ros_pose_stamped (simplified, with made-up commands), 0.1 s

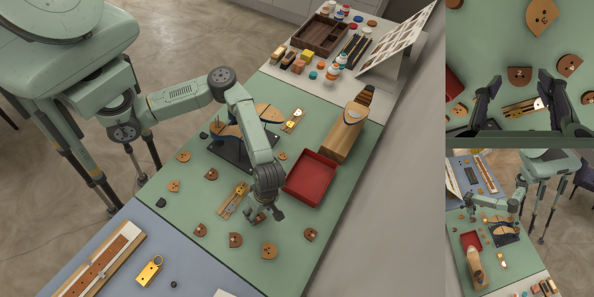R 746 62 852, 0 0 -100, -37 -93 0, 69. Base. Camera 857 -300 1732, -34 47 -82, 81 58 0
pose: {position: {x: 0.7458, y: 0.0618, z: 0.8522}, orientation: {x: -0.982, y: 0.189, z: 0.001, w: 0.002}}
gripper: {position: 0.0686}
base: {forward: 0.0000, left: 0.0000, turn_left: 0.000}

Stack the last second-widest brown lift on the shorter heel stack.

pose: {position: {x: 0.7452, y: 0.0627, z: 0.8362}, orientation: {x: -0.982, y: 0.189, z: 0.001, w: 0.002}}
